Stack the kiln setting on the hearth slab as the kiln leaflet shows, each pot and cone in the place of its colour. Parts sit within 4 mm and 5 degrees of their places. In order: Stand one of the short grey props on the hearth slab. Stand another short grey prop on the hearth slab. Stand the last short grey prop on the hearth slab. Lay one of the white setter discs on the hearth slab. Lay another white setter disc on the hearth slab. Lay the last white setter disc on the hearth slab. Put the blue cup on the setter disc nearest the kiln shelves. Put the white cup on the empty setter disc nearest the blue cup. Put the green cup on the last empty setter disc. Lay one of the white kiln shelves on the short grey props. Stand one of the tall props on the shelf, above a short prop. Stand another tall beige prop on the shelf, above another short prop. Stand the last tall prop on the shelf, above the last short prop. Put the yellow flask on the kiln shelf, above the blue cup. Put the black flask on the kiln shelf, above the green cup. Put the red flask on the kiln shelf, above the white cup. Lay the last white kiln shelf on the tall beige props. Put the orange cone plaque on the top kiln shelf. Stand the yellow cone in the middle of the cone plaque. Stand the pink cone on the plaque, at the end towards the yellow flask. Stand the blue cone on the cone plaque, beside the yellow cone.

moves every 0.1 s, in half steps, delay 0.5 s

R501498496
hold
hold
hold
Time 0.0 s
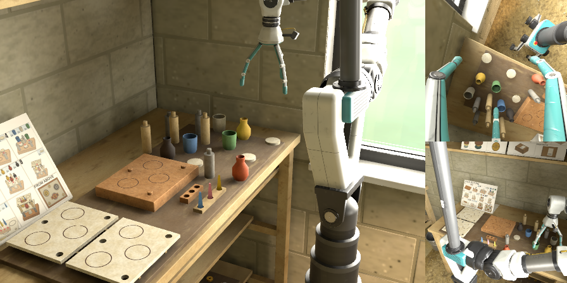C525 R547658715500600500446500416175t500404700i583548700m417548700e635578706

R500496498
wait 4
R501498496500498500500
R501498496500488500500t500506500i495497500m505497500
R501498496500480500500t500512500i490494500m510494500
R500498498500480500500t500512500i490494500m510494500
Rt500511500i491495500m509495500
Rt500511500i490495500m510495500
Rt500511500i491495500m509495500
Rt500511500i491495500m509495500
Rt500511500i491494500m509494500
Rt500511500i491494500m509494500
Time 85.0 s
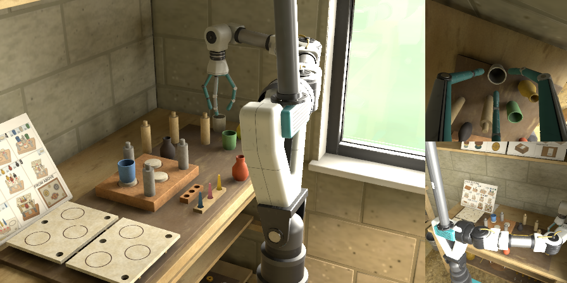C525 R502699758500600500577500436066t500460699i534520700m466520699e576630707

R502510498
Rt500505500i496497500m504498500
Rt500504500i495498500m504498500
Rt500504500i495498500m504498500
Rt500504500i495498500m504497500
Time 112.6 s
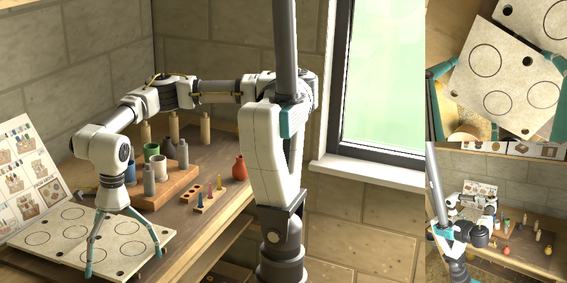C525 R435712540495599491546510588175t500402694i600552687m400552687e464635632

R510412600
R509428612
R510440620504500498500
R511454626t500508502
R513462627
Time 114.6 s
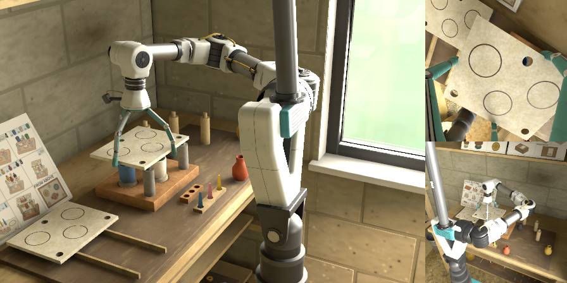C525 R441680625495600492546510588175t500402693i600552687m400552687e507623693

R501506508e509504505
Re506502503
hold
hold
hold
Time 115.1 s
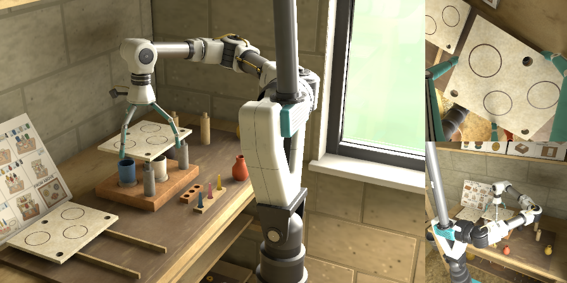C525 R442684640495600492546510588175t500402694i600552687m400552687e516625699

hold
hold
Rt499504501m538492511
R502496496500500502500t500503501i466486511m535488511
hold
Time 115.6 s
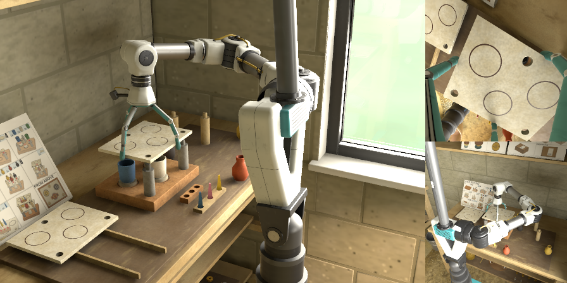C525 R442685640495600492546509588175t500402694i600552687m400552687e516625699

Ri465488511m535488511
R502494496502500500500
hold
hold
hold
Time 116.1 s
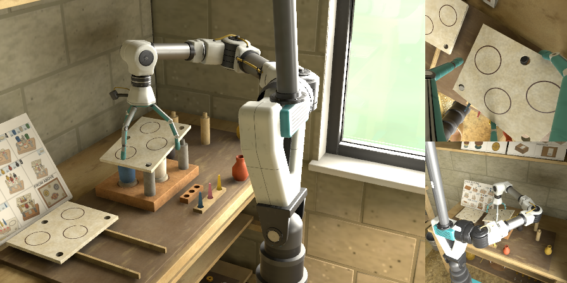C525 R442685640494599491546510588175t500410696i600546688m401546688e517626699

hold
hold
hold
hold
hold
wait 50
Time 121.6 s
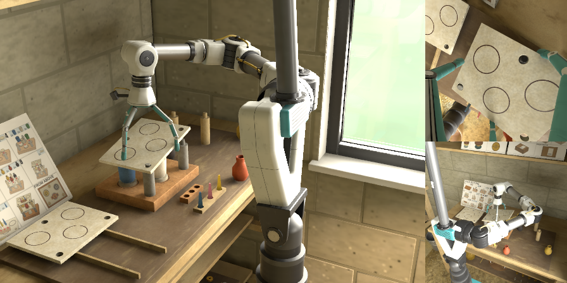C525 R442685640494599491546511588175t500411696i600545688m400545688e517626699

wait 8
R502494500
R500494500
R500496502500500502500
R500498502496500502500
R502500504495500505500
R504500504493500505500
R504500502493500507500
R504500500493502507500
R504502500493502507500
R502502500493500505500
R502504502493500505500
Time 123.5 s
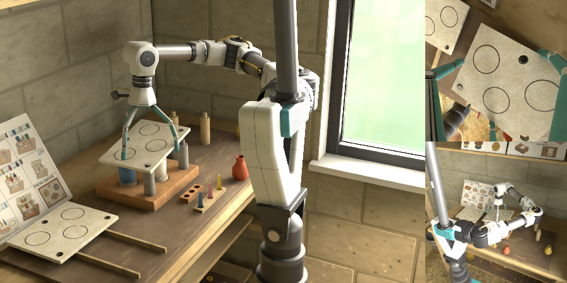C525 R442686641493599488546514588175t500411696i599545689m400545688e519628700

R502504500493500505500
R502502500493500507500
R504500500493500507500
R504500500493500507500i465492510
R504500500495500505500
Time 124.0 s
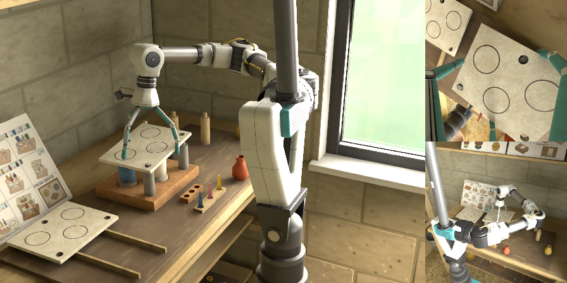C525 R442688641488598482545522586175t500411696i599545689m400545688e524631702

R502500500
R502498498498500502500
R502498498
R502498498
hold
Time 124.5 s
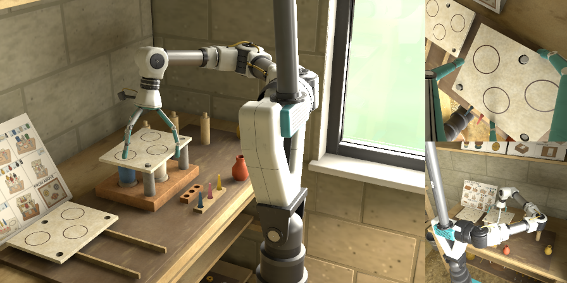C525 R442689641484596475544529585175t500411696i599545689m400545688e530633704

hold
hold
hold
hold
hold
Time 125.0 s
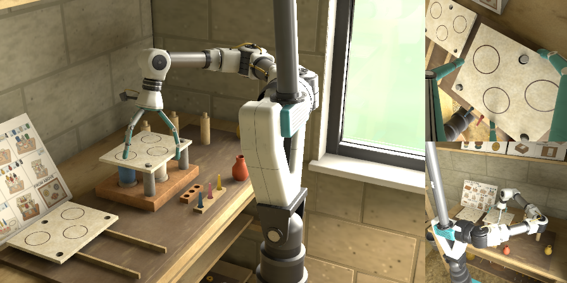C525 R442690641483595473544532584175t500411696i599545688m400545688e531634704

R502494498502502500500
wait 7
Rt500498500i469492510m531492511
Rt500486496i483500506m518500507
Rt500473491i500510499m501509500
Rt500472488i507514494m494513495
R502496498t500483492i506514494m495514495
Ri505511495m496510495
Ri501504498m499504498
Ri499500500m501500500
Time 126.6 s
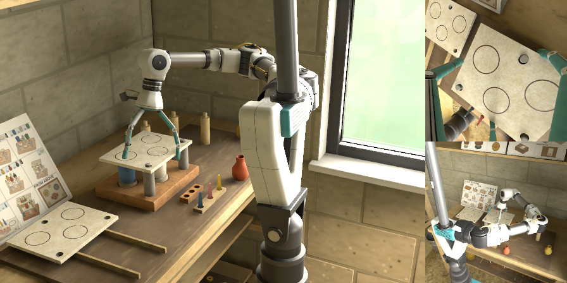C525 R442690641483595473544532584175t500401694i600546688m399547688e531634704

R502492496504500498500i500499500m500499500
R500476496507500495500
R497460492517500490500i501500500
R497452490526500483500
R495448489536500478500
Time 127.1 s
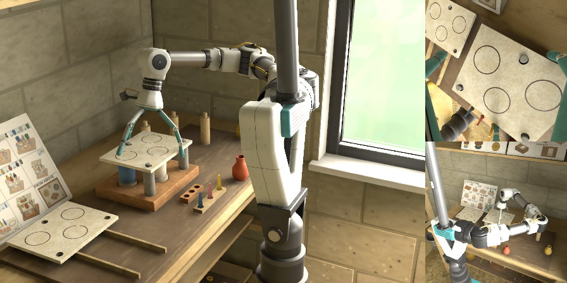C525 R442690641483595474544531584175t500378684i605562683m395562683e531634704

R494450487539500473500
R495456489536500478500
R499470492524500485500
hold
hold
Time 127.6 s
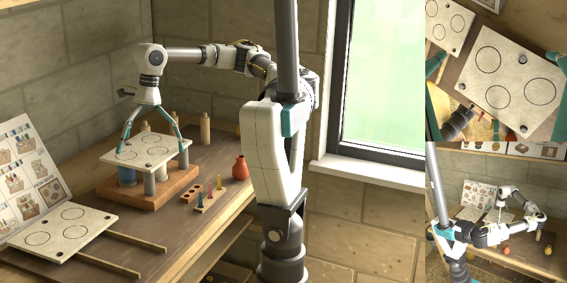C525 R442685641489598483546521586175t500378684i605561683m395561683e521628701

hold
R500498496
R500498496
Rt500503502i497498502m502498502
Rt500510508i491495508m509495508
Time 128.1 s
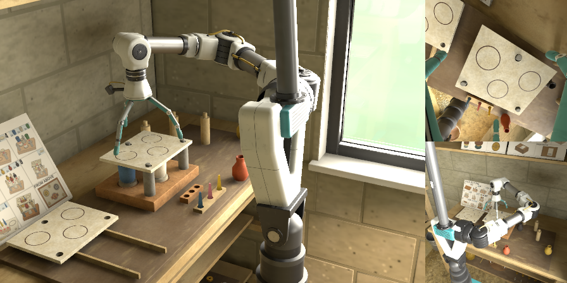C525 R442679641500600501547499588175t500378684i605561683m395561683e511621695

Rt500519512i484490513m516491513
Rt500521512i482489513m518490513
Rm513492509
Ri493496504
hold
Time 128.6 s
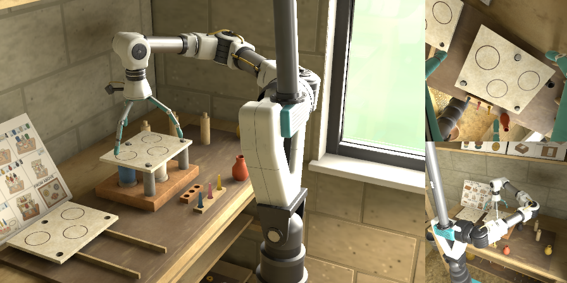C525 R442679641500600501547499588175t500380685i604560684m396560684e510621695

hold
R500498518t500503500i497499500m502499500
R497496545500498500500t500509500i493496500m507496500
R494496583t500513500i490494500m510494500e541498521
R491496612500498500500t500513500i490494500m510494500
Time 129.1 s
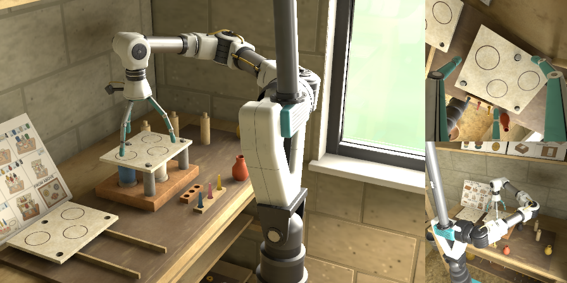C525 R442679641500600501547499588175t500403699i584548699m416548700e510621695

R489496632502498500500t500513500i490494500m509495500
R488494642502496500500t500513500i490494500m509495500
R489494646t500513500i490494500m509495500
R489494648502496500500t500513500i490494500m509495500
R489496648t500513500i490494500m510495500
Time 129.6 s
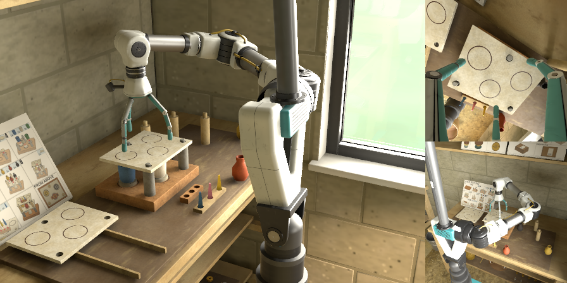C525 R441679652501600501546499589154t500418699i572542700m427542700e515620698

R489498646502496502500t500513500i490494500m510495500
R489502644t500512500i490494500m510494500
R490506636502496502500t500512500i490494500m510494500
R493512614t500512500i490494500m510494500
R496516585502498500500t500512500i489494500m510494500
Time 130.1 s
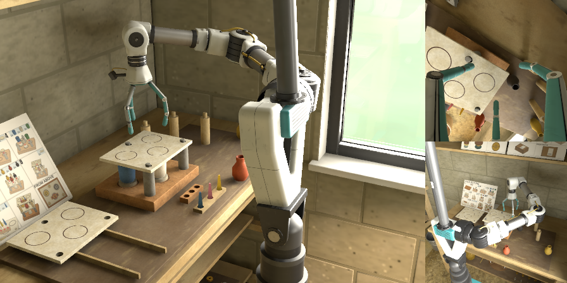C525 R439678681501600501544499590116t500439699i556532700m442534700e523621701

R498514549t500512500i489494500m510494500
Rt500505500i489494500m510494500
Rt500505500i491495500m510494500
Ri495498500m505497500
Ri497499500m505497500
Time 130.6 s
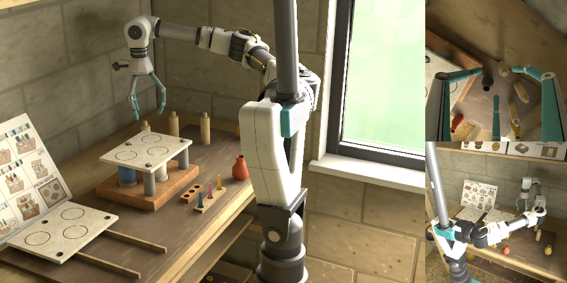C525 R437680706501600501542499591077t500460699i540523700m458525700e524622702

Rt500503500i496498499m504497499
Rt500507499i490494498m510494498
Rt500499500i501500500m501499500
Ri503502501
Rt500496501
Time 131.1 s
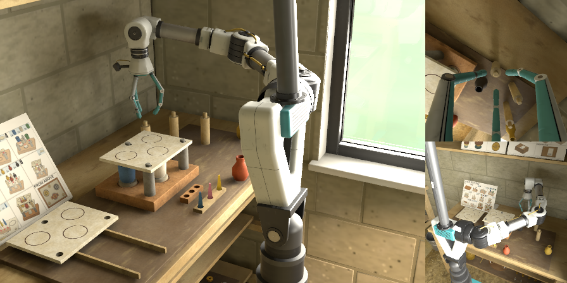C525 R436681709501600501542498591053t500468699i528517700m470518700e524622702

Ri502501500
hold
R502508498
R502530498498500502500
R502558498496500502500
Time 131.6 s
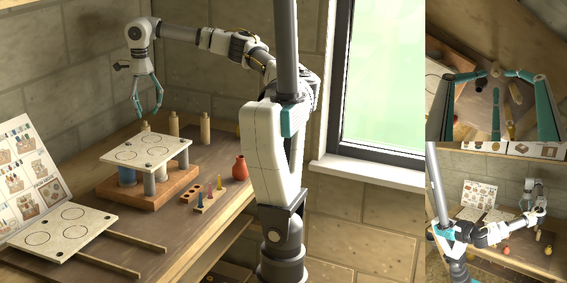C525 R436681709501600501542498591050t500469700i527516699m473515700e524622702

R502584498
R502588498
R502574498e502528502
R502548496t500506500i496498500m505498500
R502524496
R502510496t500506500i496498500m505498500
Rt500506500i496498500m504497500
